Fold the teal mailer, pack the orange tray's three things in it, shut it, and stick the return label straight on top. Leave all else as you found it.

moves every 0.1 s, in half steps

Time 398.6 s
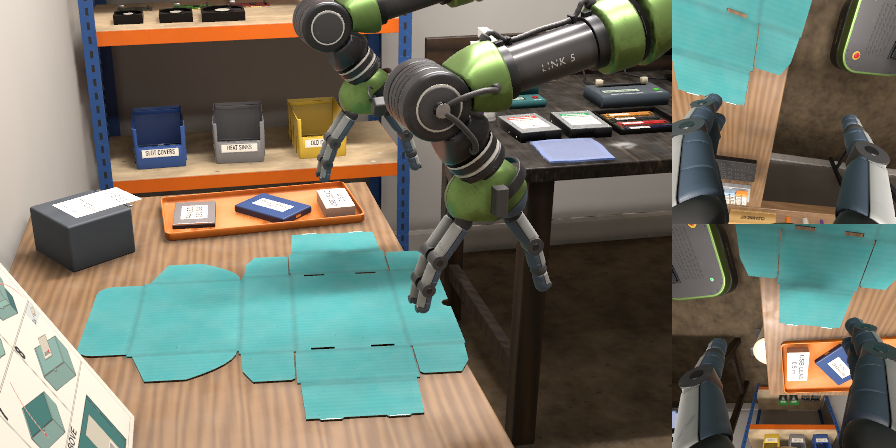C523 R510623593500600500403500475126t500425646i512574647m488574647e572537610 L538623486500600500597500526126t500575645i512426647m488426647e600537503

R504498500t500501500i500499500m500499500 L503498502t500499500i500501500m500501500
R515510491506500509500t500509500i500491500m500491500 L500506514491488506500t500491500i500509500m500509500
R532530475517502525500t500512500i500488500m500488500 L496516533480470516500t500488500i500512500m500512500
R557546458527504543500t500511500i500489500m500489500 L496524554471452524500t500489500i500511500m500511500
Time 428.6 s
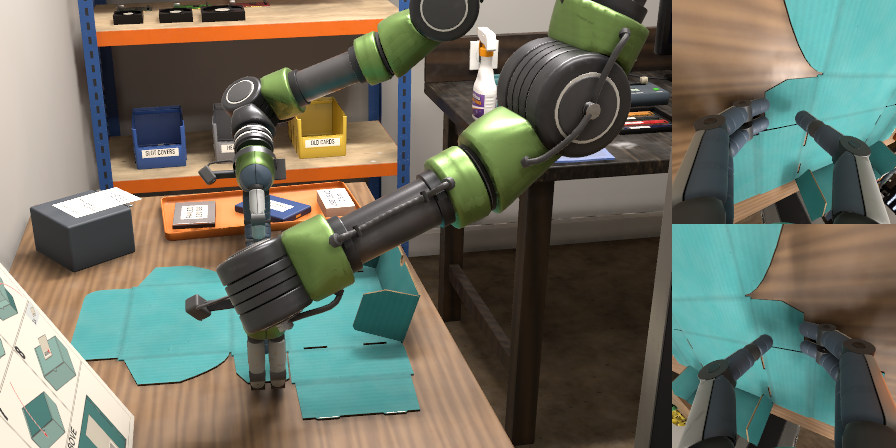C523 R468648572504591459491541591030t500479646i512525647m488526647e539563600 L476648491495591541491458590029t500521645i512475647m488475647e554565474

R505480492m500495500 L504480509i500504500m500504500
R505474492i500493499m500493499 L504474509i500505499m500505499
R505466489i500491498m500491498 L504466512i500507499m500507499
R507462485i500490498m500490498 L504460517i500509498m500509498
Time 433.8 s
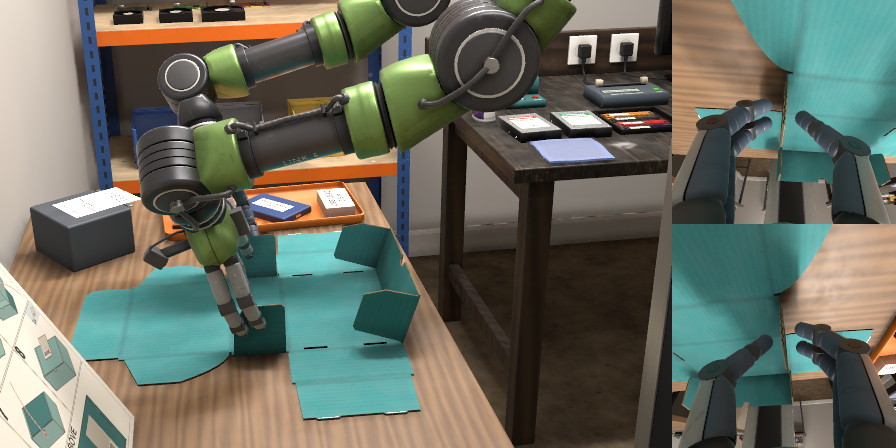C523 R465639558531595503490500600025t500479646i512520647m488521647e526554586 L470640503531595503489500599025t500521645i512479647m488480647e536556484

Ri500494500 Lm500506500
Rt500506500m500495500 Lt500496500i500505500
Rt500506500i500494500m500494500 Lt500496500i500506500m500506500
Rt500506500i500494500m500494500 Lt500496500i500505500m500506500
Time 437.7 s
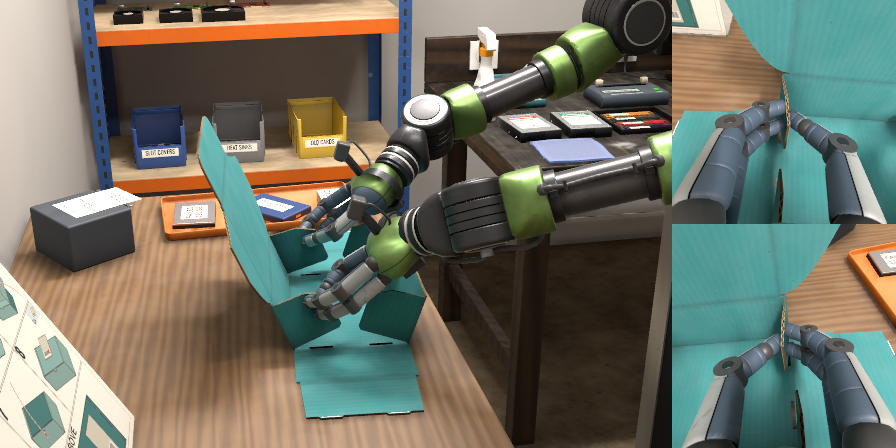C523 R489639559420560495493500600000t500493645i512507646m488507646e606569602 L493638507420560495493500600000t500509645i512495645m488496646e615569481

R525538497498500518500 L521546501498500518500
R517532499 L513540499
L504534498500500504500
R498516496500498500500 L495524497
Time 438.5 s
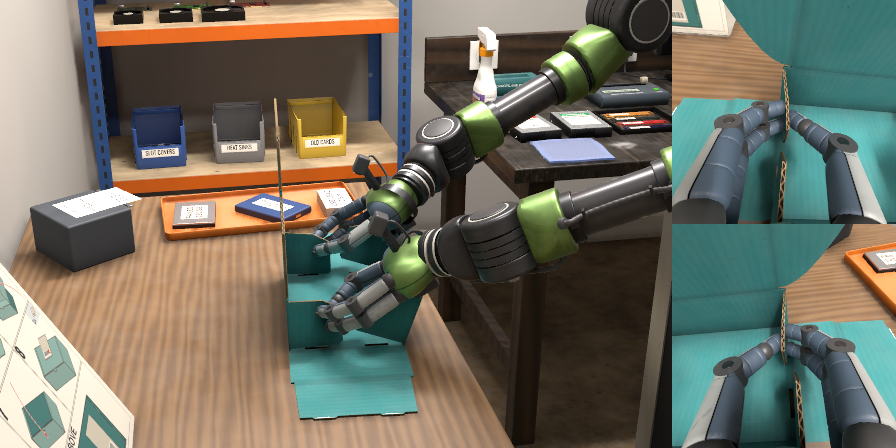C523 R492643560416553495494500600000t500493645i512508646m488507646e608569603 L496642507416553494493500600000t500509644i512494645m488495646e617569479

hold
R496504495t500515492i500485494m500488494
R496502495t500505498i500495499m500496499
Rt500499500i500501500m500501500
R498498496500498496500t500498500i500502500m500502500
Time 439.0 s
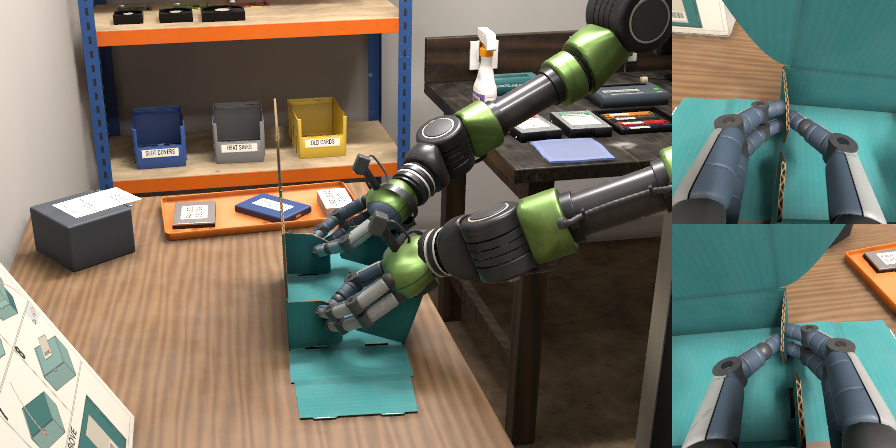C523 R492643560416554495493500600000t500492645i512508646m488508647e608568603 L496642507416553494493500600000t500509644i512494645m488495646e617569479

R512478500500498486500t500497500i500503500m500504500
R528454504502500475500t500497500i500504500m500504500
R551438509502500463500t500488500i500513500m500512500
R567434514504500455500t500480500i500520500m500519500
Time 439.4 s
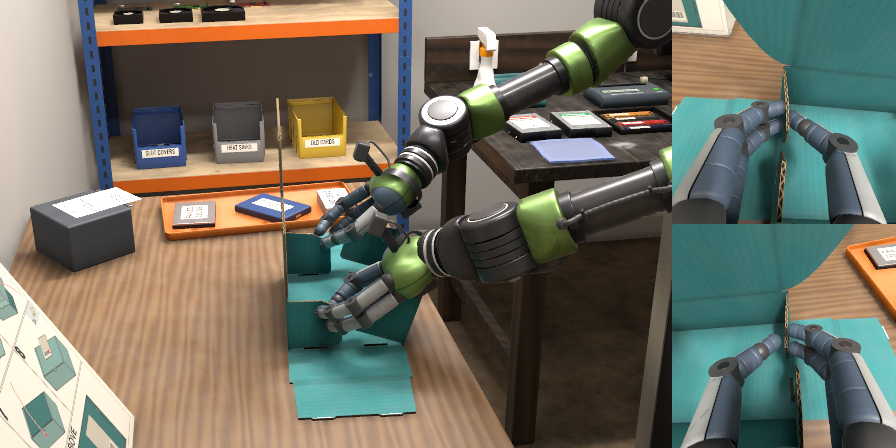C523 R496637559422562494492500600009t500487645i512514646m488513647e613567604 L496642507416553494493500600000t500509644i512494645m488495646e617569479

R584444517505502451500t500474500i500526500m500521500
R594458519507502448500t500472500i500526501m500525501
R600476518507502448500t500472500i500528500m500530500
R599488515505502447500t500477500i500522500m500526500
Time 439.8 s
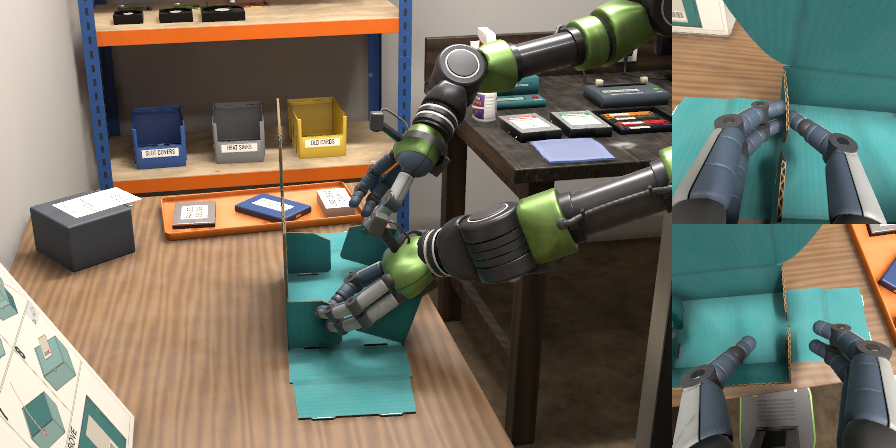C523 R511630562441581495492500600070t500455646i512544647m488540648e621563607 L496642507416553494493500600000t500509644i512494645m488495646e617569479

R587502508504502448500
R572514503504502448500m500508499
R545530495504500448500
R521542492504500448500
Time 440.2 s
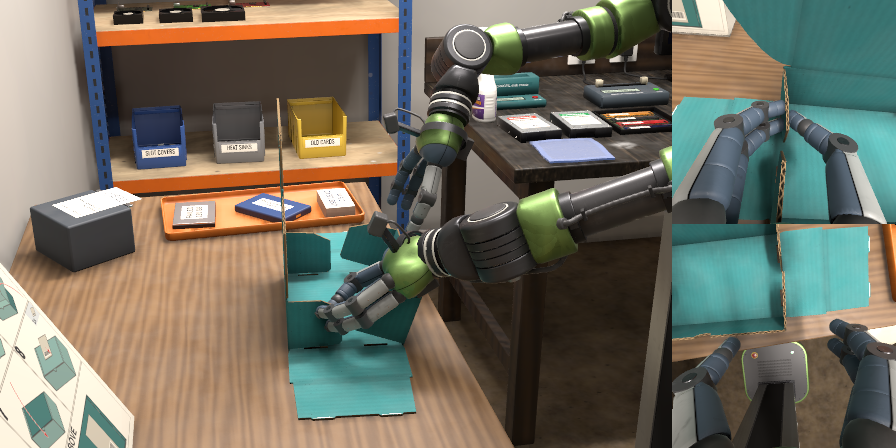C523 R524631563465594498493500600099t500441646i512557647m488557647e622563608 L496642507416553494493500600000t500509644i512494645m488495646e616569479

R493542489504500453500
R471534486504500460500
R454522487503500473500
R449512491 L496512500500500500500
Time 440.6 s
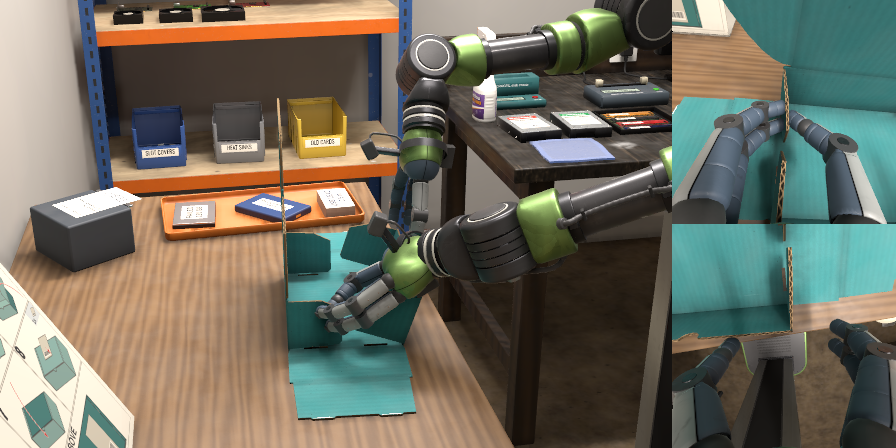C523 R522637561487599499493500600099t500441646i512557647m488558647e609568603 L496642507416553494493500600000t500509644i512494645m488495646e617569479

R455504496 L494510501500498504500
R469500497 L496510502498494511500
R482500498 L499512502497492517500
R494500501 L499512502497494519500
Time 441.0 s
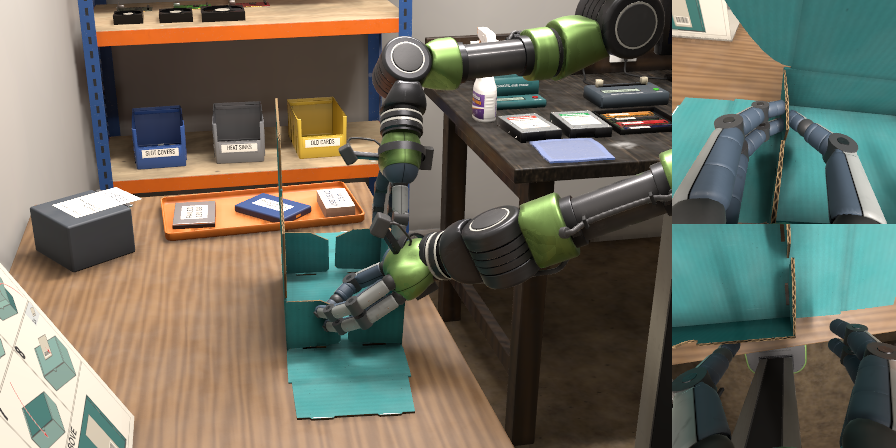C523 R517638560490599499493500600099t500441646i512557647m488558647e603570600 L495642507413549492490500600000t500509644i512494645m488495646e616569478

R507500511 L500512500498496515500
R518500528
R518502558
R510500589500500504500
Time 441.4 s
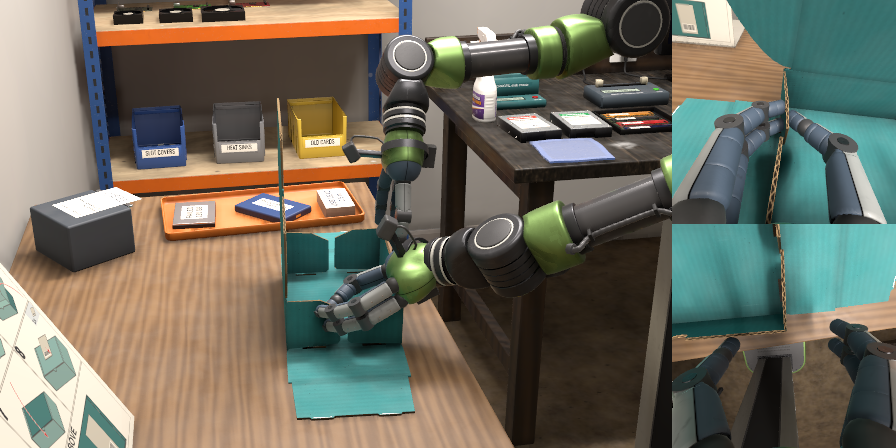C523 R518638564489599499493500600100t500441646i512557647m488558647e606569600 L495642508411544490489499599000t500509644i512494646m488495646e615569478

R494500612
R483500621500500507500 L498510496
R471502610
R466502595
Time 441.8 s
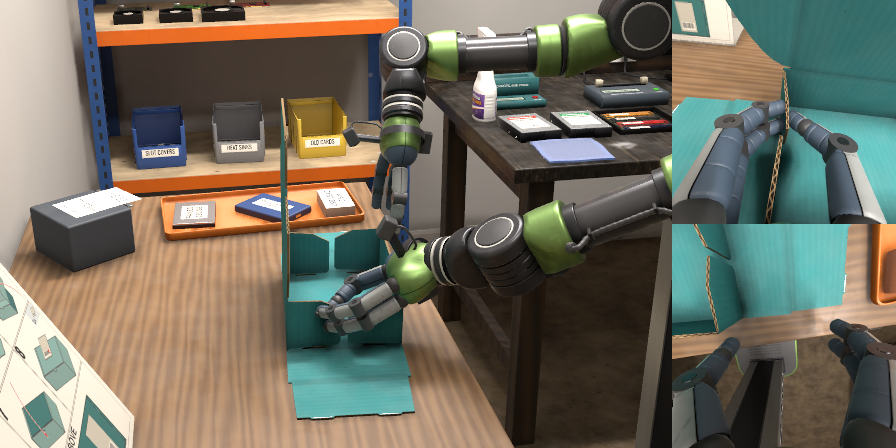C523 R517638581486599498493501600100t500441646i512557647m488558647e608569592 L496643508411545490489499599000t500509644i512494645m488495646e615569478

R463502581501500503500
R462502575
R460502572501500503500
R456502569
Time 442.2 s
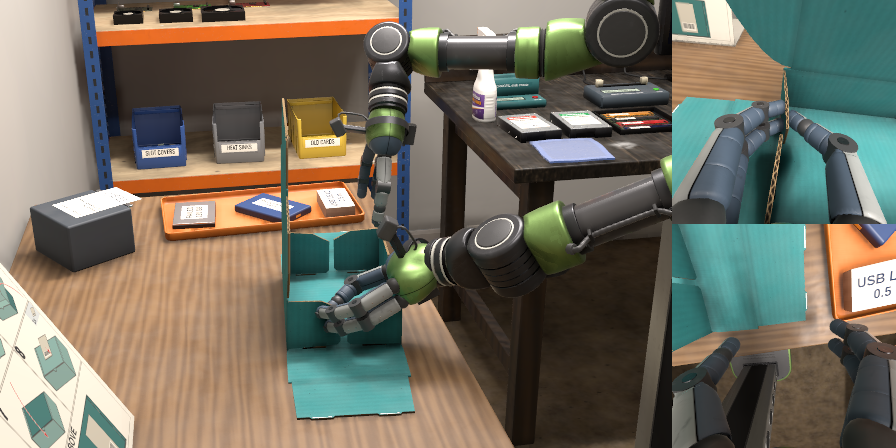C523 R511638594485599498493501600100t500441646i512557647m488558647e600571589 L496643508411544490489500599000t500509644i512494645m488495646e615569478

R455502568502500504500
R451500571
R443502580
R433500588 L498508496501500503500
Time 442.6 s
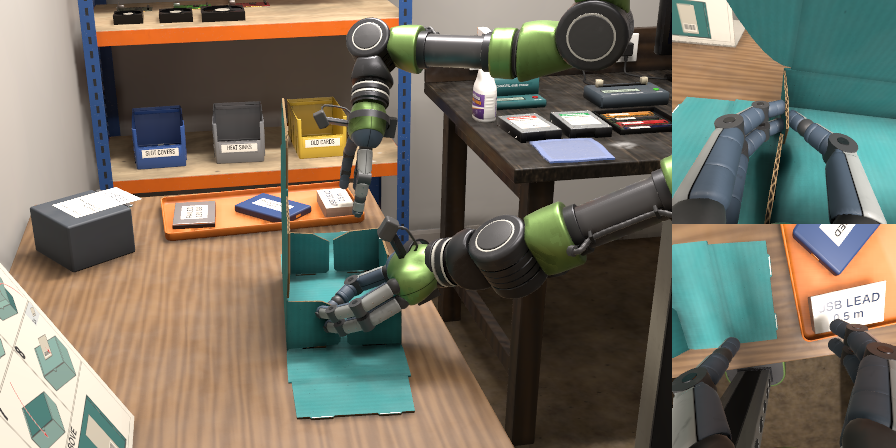C523 R504639605483599499493500600100t500441646i512557647m488558647e591572591 L496643508411544490489500599000t500509644i512494645m488495646e615569478

R436498583504502500500 L498508492512500503500
R448496571507500500500 L498508485526500504500
R467502545 L498508480539500506500
R482510524506500502500 L498508477543500506500
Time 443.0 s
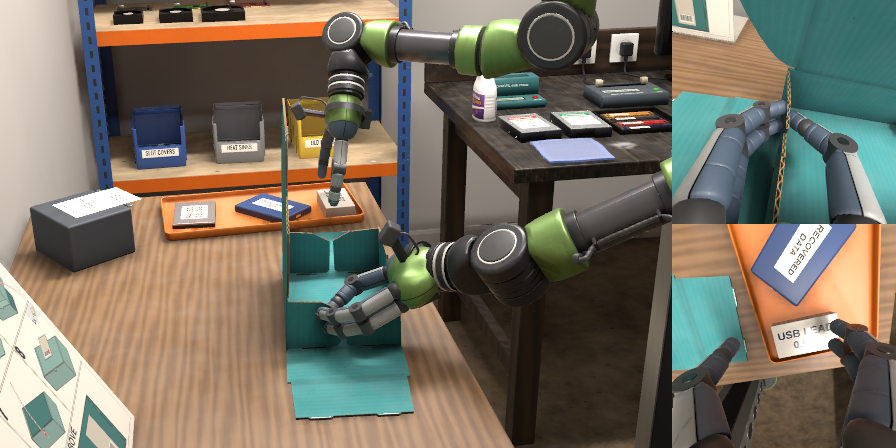C523 R495638617483599501493498600100t500441646i512557647m488558647e580573595 L496643507410543494489489599000t500509644i512496645m488494647e616569480

R494514506 L499508476546500505500t500480489i500513494m500518491
R498514499 L499510476547500504500
R502510494 L498512477547500504500
R503508492 L498512480546500503500
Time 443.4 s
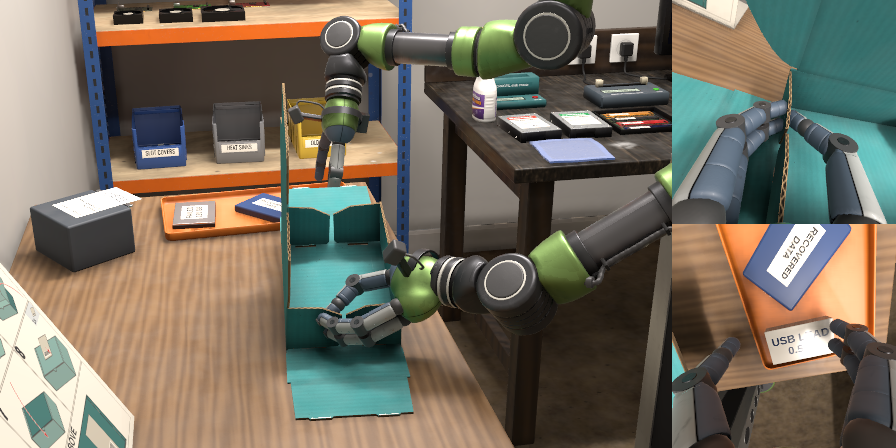C523 R494641618482598503493496600100t500441646i512557647m488558647e579573596 L496643504409541505489465593000t500509644i512496645m488494647e613570484

R502504494 L498512485534500502500
hold
hold
hold
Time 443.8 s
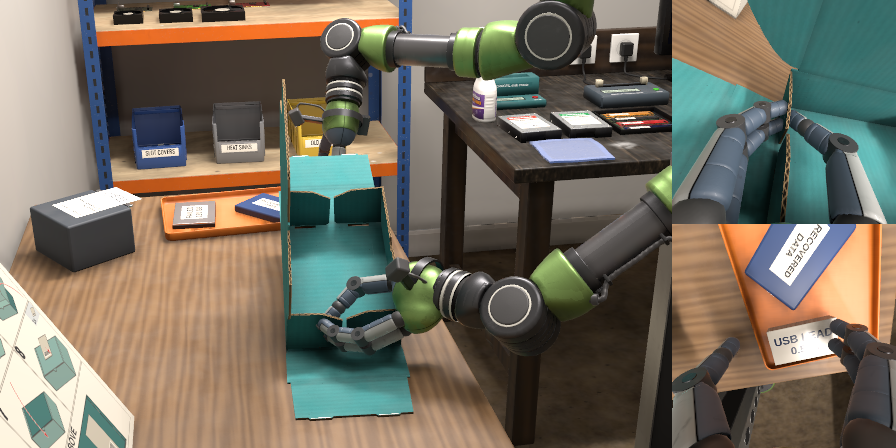C523 R494641617482598503493496600100t500441646i512557647m488558647e579573595 L496643502409539511490452587000t500509644i512496645m488494647e611570486

hold
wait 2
R498500499
R497500498
hold
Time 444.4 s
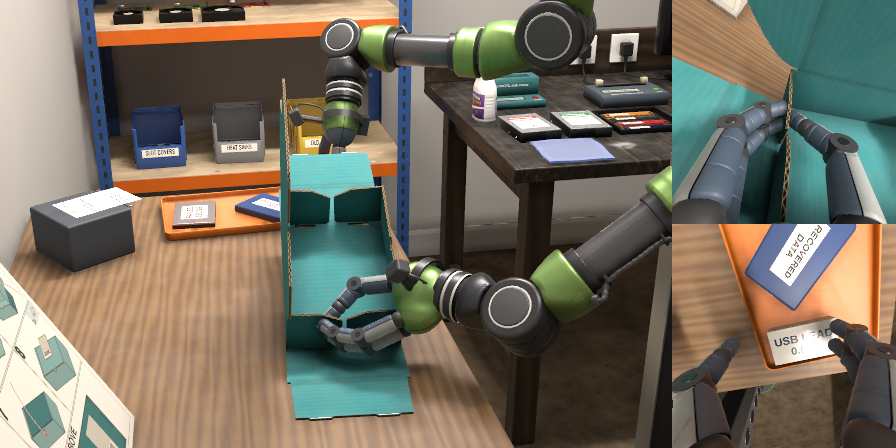C523 R494641617482598503493496600100t500441646i512557647m488558647e579573595 L496643502409539511490452587000t500509644i512496645m488494647e610570486

hold
hold
hold
R501500487
R501500472
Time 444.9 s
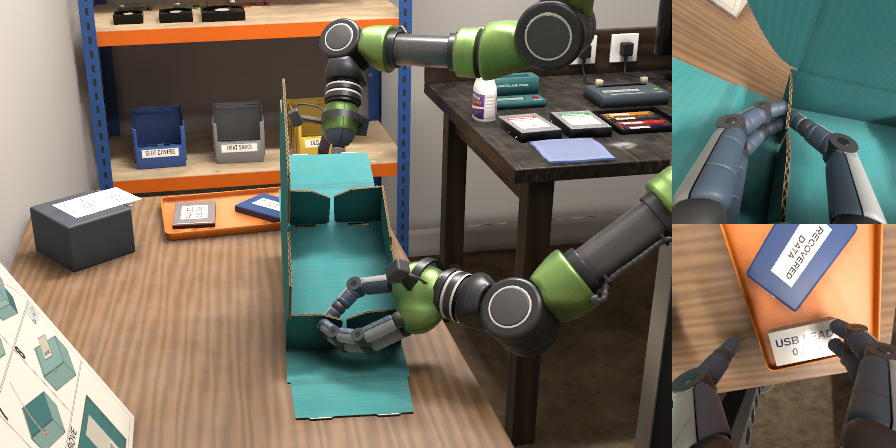C523 R494641616482598503493496600100t500441646i512557647m488558647e579573596 L496643502409539511490452587000t500509644i512496645m488494647e610570486

R502500459
R503500454 L497508501498500499500
R505502458 L497506505485500498500
R503500464 L497504512471500498500
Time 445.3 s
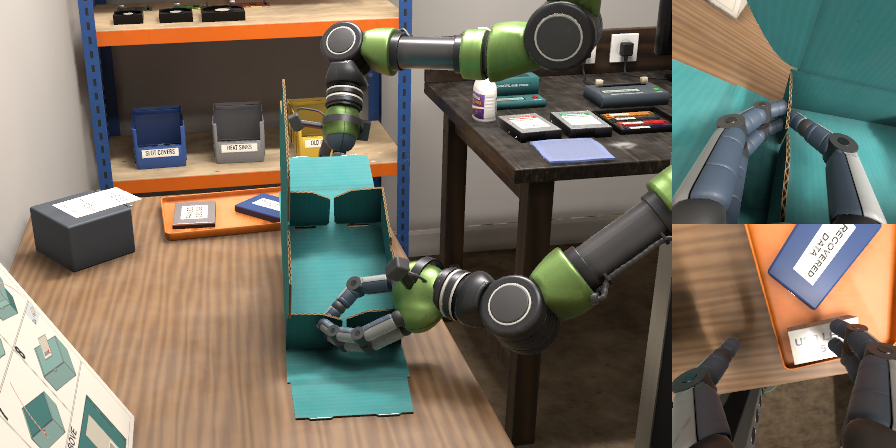C523 R494641609482598503493496600100t500441646i512557647m488558647e582573594 L496643502409540509490455589000t500509644i512496645m488494647e611570486

R502500471 L495502518457500497500
R501498472 L496502521451500495500
R503498469 L496504521448500496500
R502498463 L496504521448500496500
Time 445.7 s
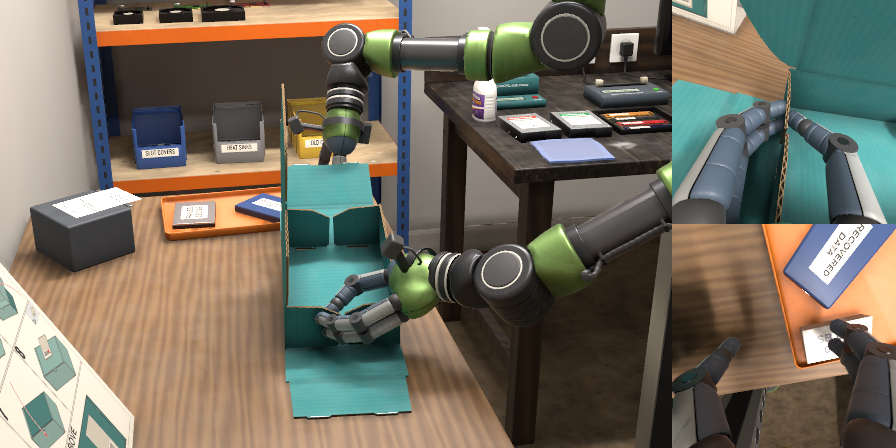C523 R495641605482598503493496600100t500441646i512557647m488558647e584573594 L495643505409542499489479597000t500509644i512495646m488494647e615569483

R497500456498500506500 L497506519454500497500
R490502451498500511500 L499506516462498497500
R485502448498500518500
R483502444498498522500
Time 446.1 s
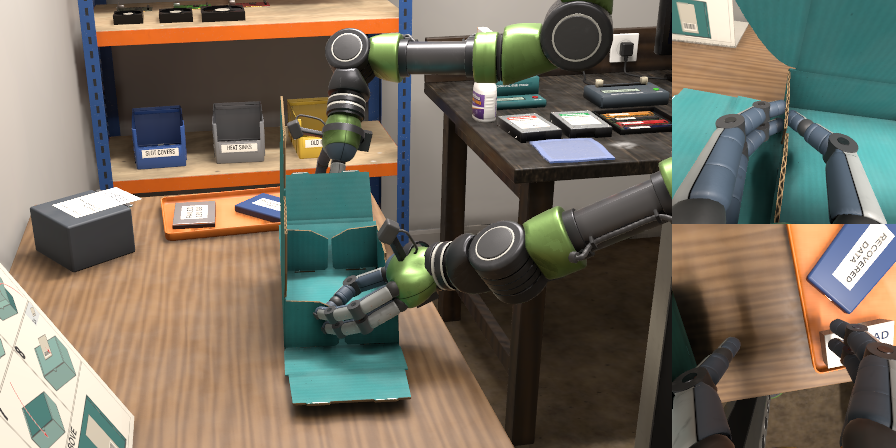C523 R493641597477597502493496600099t500441646i512557647m488558647e587573593 L495643507410542491489498599000t500509644i512495646m488495647e615569478

R482498442493498526500t500500499 L502506501494500498500
R481492441489500529500
R481488443485500531500
R483486444481500530500t500499500
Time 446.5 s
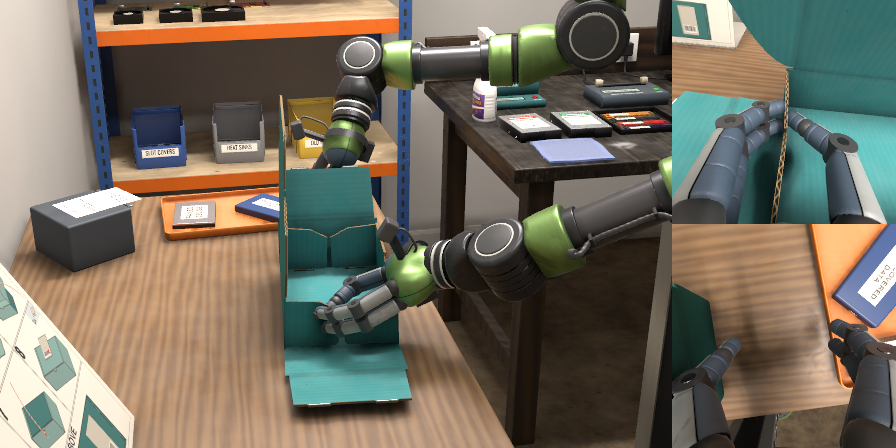C523 R489640588462593497493501600098t500442645i512557647m488558647e592572593 L495643507410543490489499599000t500509644i512494646m488495646e615569478

R484488447479502529500t500498500 L500508500
R489492450480502528500
R492496464486502519500t500497499 Li500517492
Rt500496499
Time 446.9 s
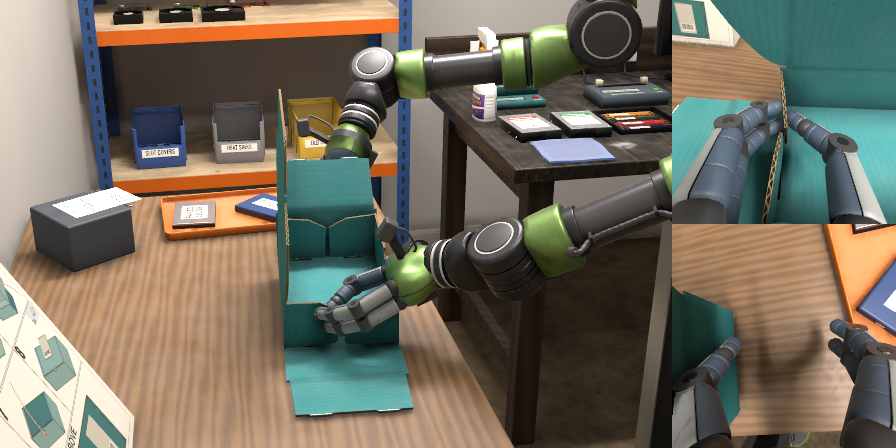C523 R487639582450586487493510599097t500443646i512557647m488558647e596572592 L495642507410544492490498599000t500508644i512492647m488495646e615569478

hold
hold
Rt500495499
R500500496
R501500498504502498500
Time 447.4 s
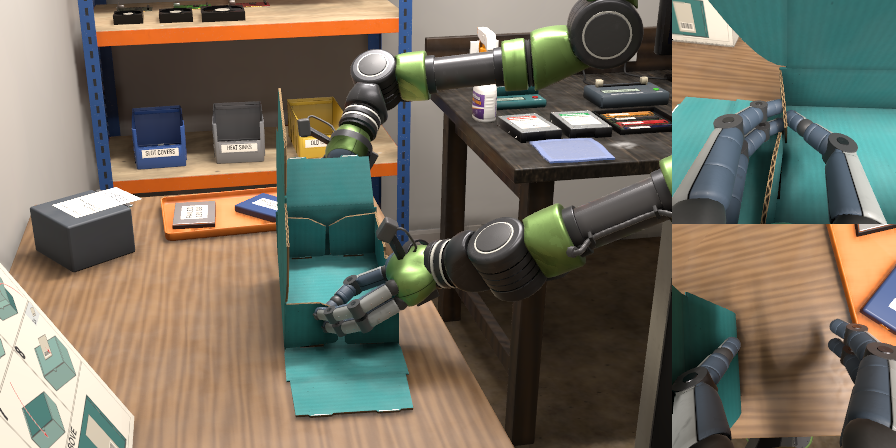C523 R487639581449585486492512599099t500441646i512557647m488558647e596572592 L495642507410544492490498599000t500508644i512492647m488495647e615569478

R505500508510502492500t500496498
R508502521517500485500
R513504536521500478500
R513508546521500473500
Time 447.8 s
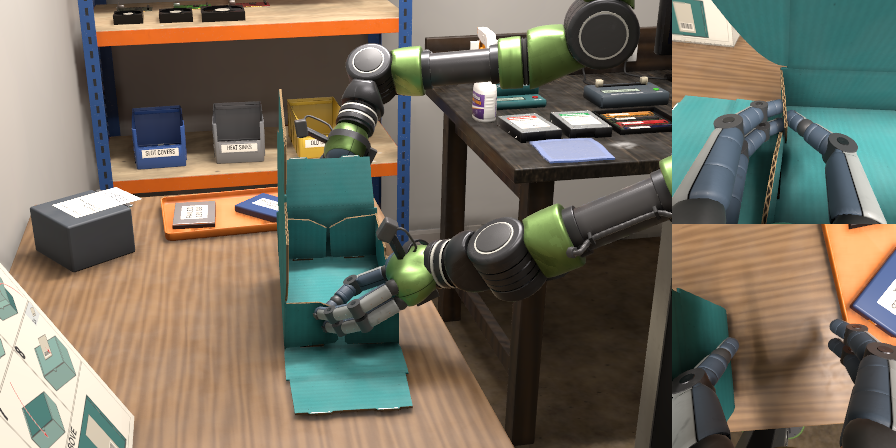C523 R488639584456589492493505600101t500440645i512557647m488558647e595572592 L495643508410544492490498599000t500508644i512492646m488495646e615569478

R515510547519500474500
R514510542515500476500
R510506530t500499500 L500508496
R507504516t500501501
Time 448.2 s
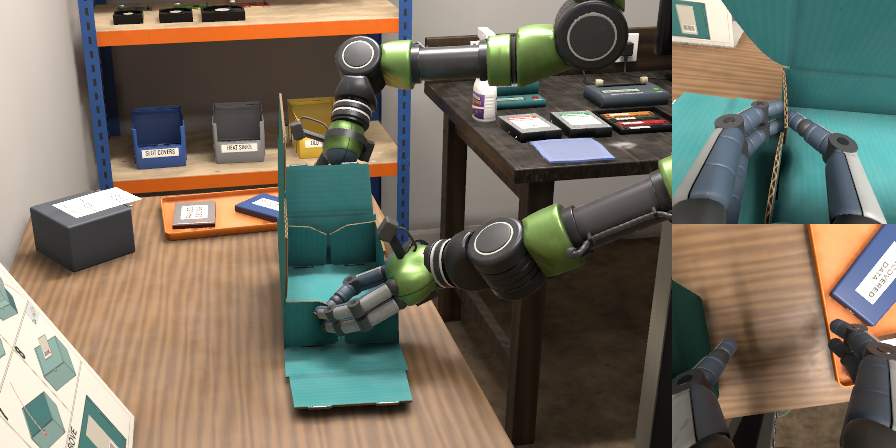C523 R490641591466594499493499600103t500438644i512557647m488558647e591572593 L495643508410543490489499599000t500508644i512493646m488495647e615569478

hold
Rt500502501
Rt500502500
Rt500502500
L499508497497500501500t500482491i500514493m500515492
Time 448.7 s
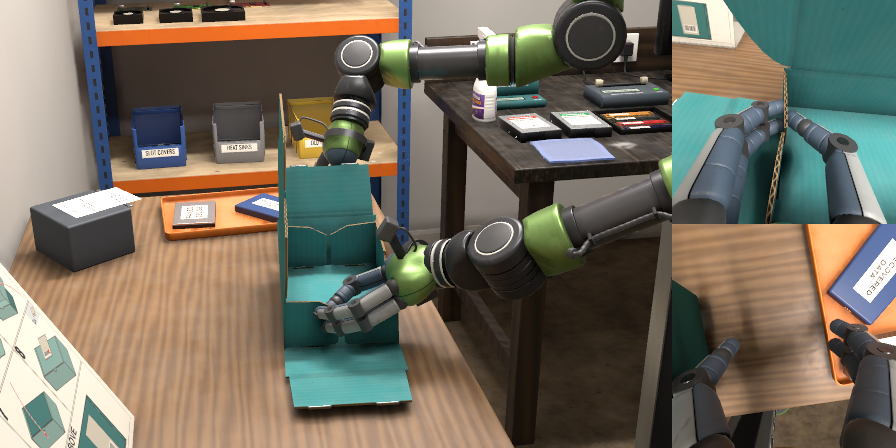C523 R491641591467594499493498600100t500441645i512557647m488558647e591572593 L495643508410543490488499599000t500508644i512494646m488495647e615569478

L500506500494500501500t500485493i500512495m500513494
L500506500492500502500t500487494i500510495m500512494
L499506502491500504500t500488495i500509496m500511495
L497506501491500504500t500489495i500508496m500510495
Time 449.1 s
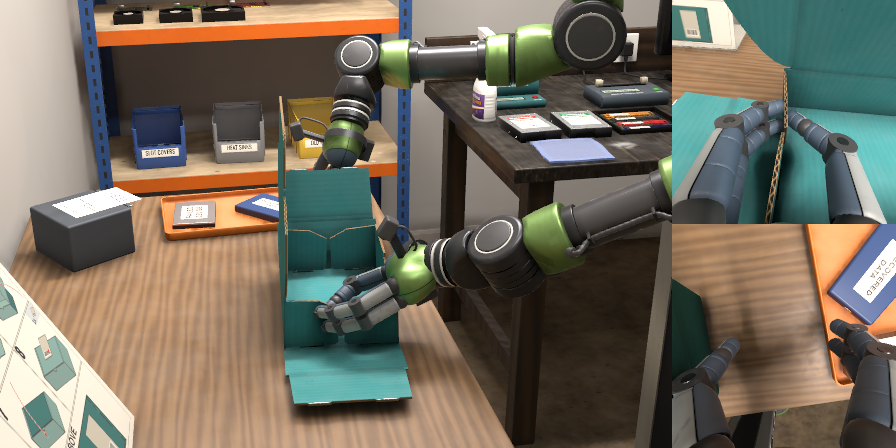C523 R491641591467594499493498600099t500441645i512557647m488558647e591572593 L495643508410542488488502599000t500509645i512493646m488495647e615569477

Li500508497m500509496
Lt500490496i500507497
hold
Lm500509496
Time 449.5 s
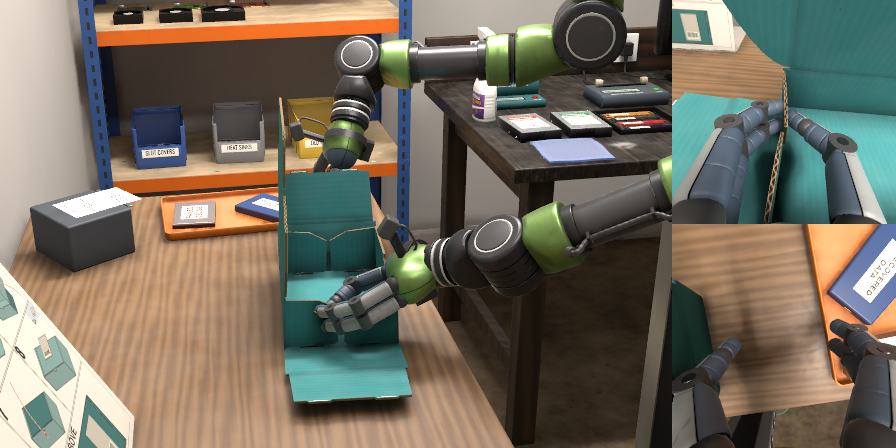C523 R491641591467594499493498600099t500442645i512557647m488558647e591572593 L495643508410542488488504599000t500509645i512493646m488495647e615569477

Rt500499500 L498504496496500502500i500507497m500508496
Lt500491496
hold
hold
L496502495497500505500
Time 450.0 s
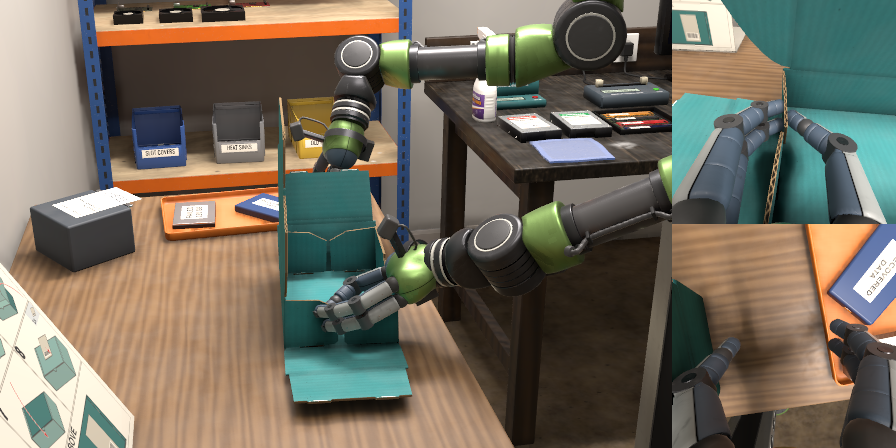C523 R491641591467594499493498600099t500441646i512557647m488558647e591572593 L495643508410542488489504599000t500509645i512493647m488494647e615569477

Rt500499500 L494500494497500508500
L492500495
L493500496497500508500
hold
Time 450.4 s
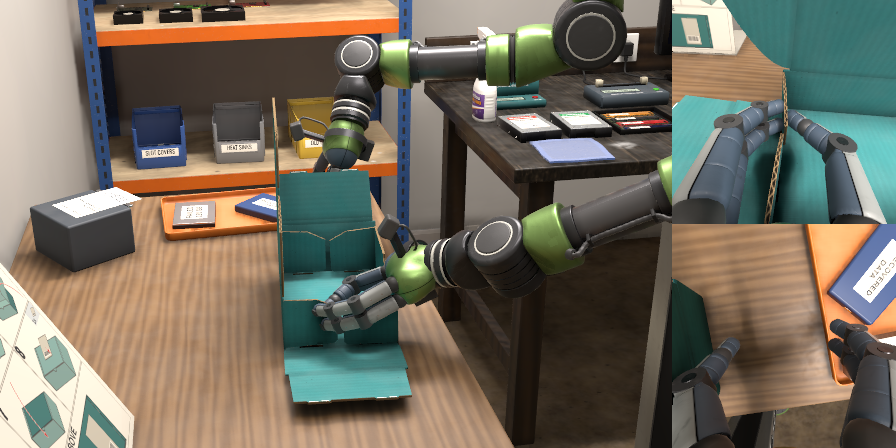C523 R491641591467594499493498600100t500440646i512557647m488558647e591572593 L495642508409540488489504599000t500509645i512493647m488494647e614569477

hold
L496502495497498505500
hold
hold
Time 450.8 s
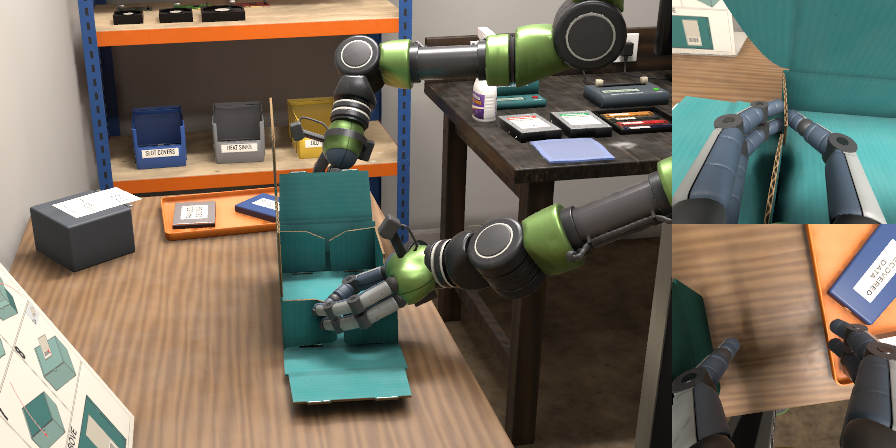C523 R491641591467594499493498600100t500440646i512557647m488558647e591572593 L495642508409539488489504599000t500509645i512493647m488494647e614569477

hold
hold
R489494491498500506500 Lt500488494i500508496m500510495
R479490480495500516500 Lt500482491i500514494m500515493
R475488468489500521500 Lt500479488i500516492m500517491
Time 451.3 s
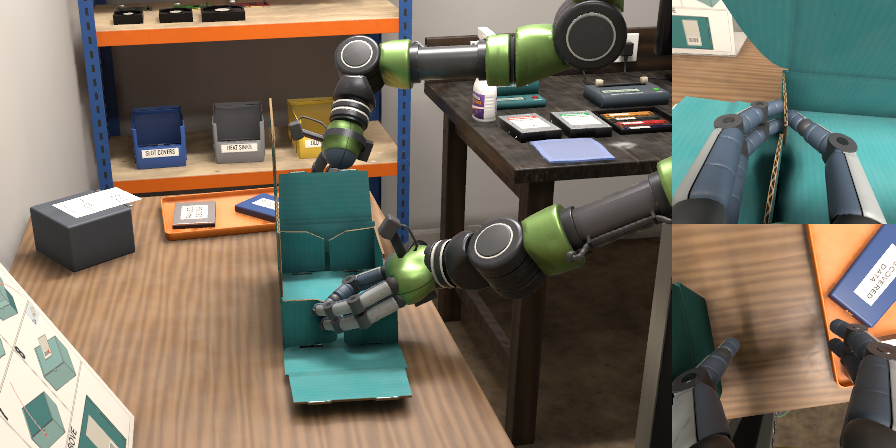C523 R489641590465594499493499600100t500440646i512557647m488558647e591572593 L495642508409539488489504599000t500509645i512493647m488494647e614569477

R478490460485500524500t500501500
R483492456481500523500
R487494457481502523500 Lm500518491
R493496470485502516500
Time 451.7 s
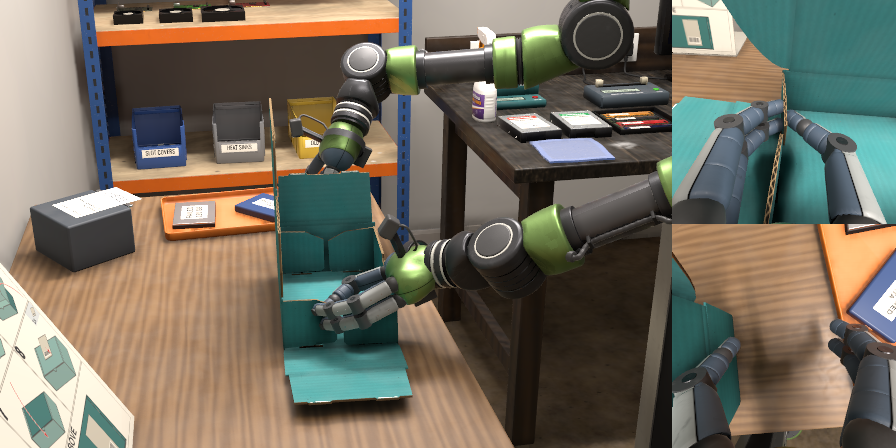C523 R486639584453588491493507600099t500441646i512557647m488558647e593572592 L495642508409539488489504599000t500508644i512493647m488494647e614569477

R496498483
hold
hold
Rt500499499
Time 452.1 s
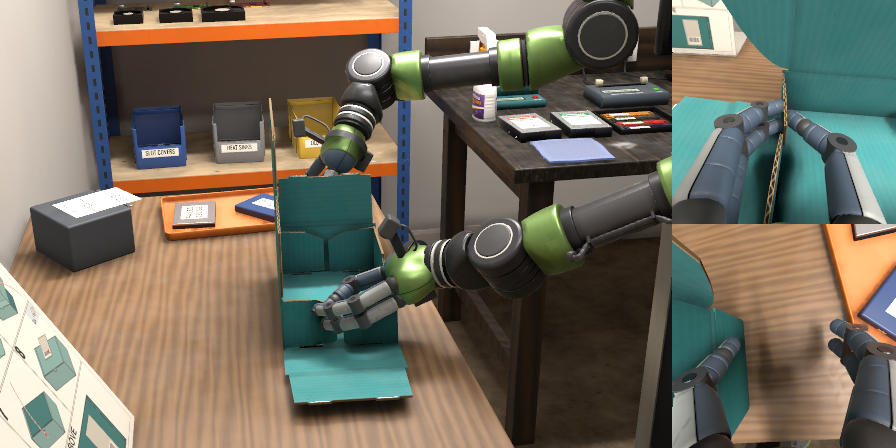C523 R485639582449585488493510599099t500441645i512557647m488558647e594572592 L495642508409539488489504599000t500508644i512493647m488494647e614569477

hold
R501496498t500503500i500497500m500496500
R502478489496500502500t500506500i500496500
R502458478492500505500i500496500m500495500
R503440473487500506500t500505500i500496500m500495500
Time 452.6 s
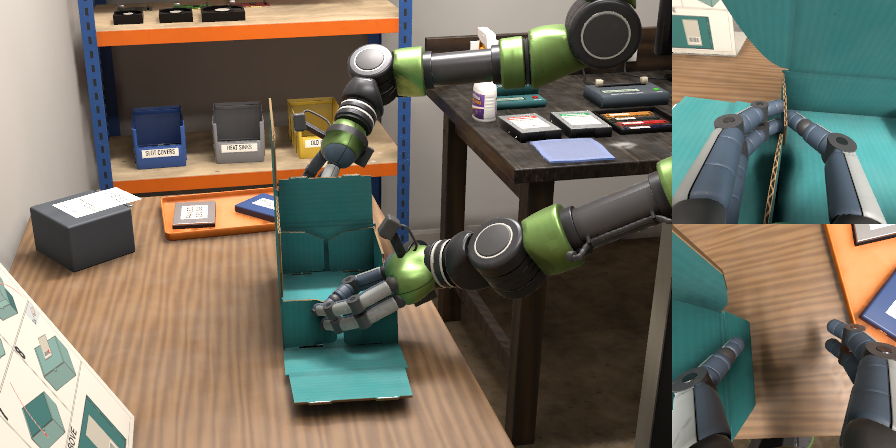C523 R485635580448584486493512599090t500447645i512554647m488554647e595572592 L495642508409539488489504599000t500508644i512493647m488494647e614569477

R502434471482500505500t500505500i500496500m500495500
R501448468481502504500t500505500i500495500m500495500
R500468462481502504500t500505500i500495500m500495500
R502488456481502504500t500505500i500495500m500495500
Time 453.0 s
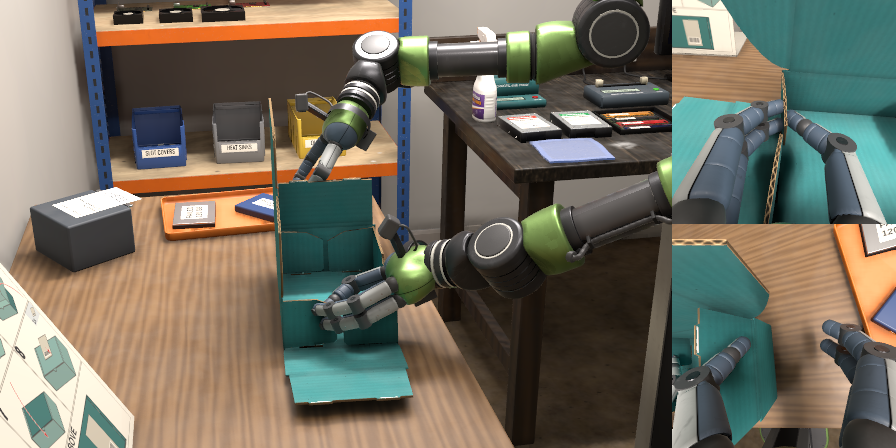C523 R485627574446581478494522597077t500455645i512549647m488548647e598571592 L495642508409539488488504599000t500508644i512493647m488494647e614569477

R502500452481502504500t500505500i500495500m500495500
R502508447482500505500t500505500i500495500m500495500
R504514446482500505500t500505500i500495500m500495500
R504520446485502505500t500505500i500495500m500495500
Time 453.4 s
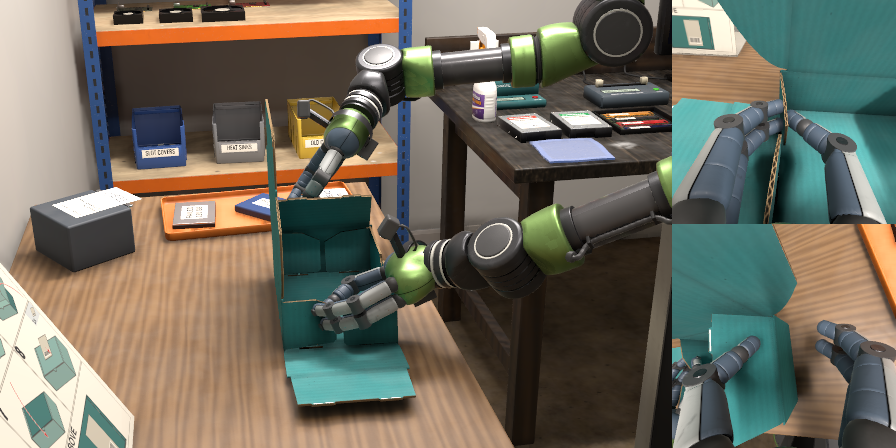C523 R485628566444577471493531595060t500466645i512543647m488542647e599571593 L494642508409539487488504599000t500508644i512492647m488495647e614569477

R504526448487502506500t500504501i500495500m500495500
R504532453491502506500t500504501i500495500m500495500
R504536460t500504501i500495500m500495500
R501536468509500501500t500504500i500495500m500495500
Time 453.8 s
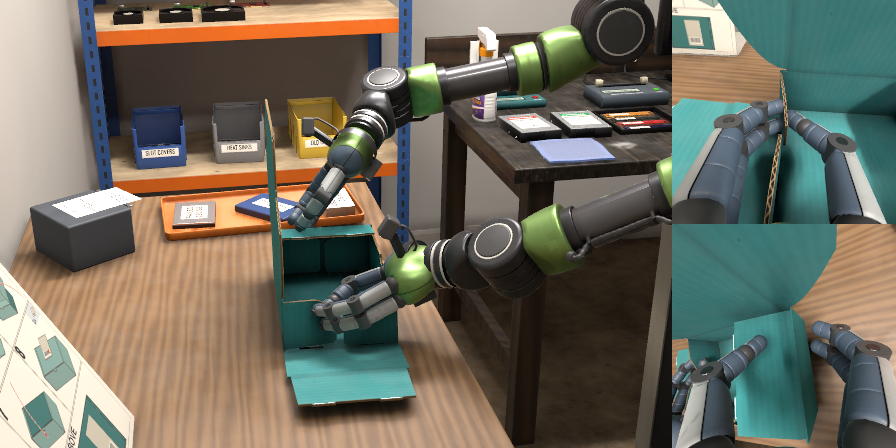C523 R486633559441574468494535593047t500473645i512538647m488537647e599571595 L494642508409539487488504599000t500508644i512492647m488495647e614569477

R499538476524498496500t500504500i500495500m500495500
R498542485537498497500t500504500i500495500m500495500
R499546490543498499500t500504501i500495500m500495500
R499546497544500502500t500499501i500495500m500495500
